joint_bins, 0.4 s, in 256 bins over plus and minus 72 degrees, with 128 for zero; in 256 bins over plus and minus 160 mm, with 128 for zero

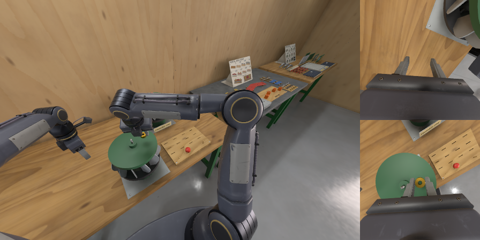R joints -14 32 44 87 -52 84 76, 455 1 264, 33 -8 -94, -21 -98 1, 26. L joints 10 27 14 80 -27 76 -51, 513 284 177, 0 0 -100, -87 -50 0, 56. Torso joints 504. Base. Camera 52 -29 672, 70 -26 -66, -35 -94 0

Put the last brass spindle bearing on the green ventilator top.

117 138 128 118 124 132 125 0 128 128 128 128 128 128 128 130 129 128 128 128
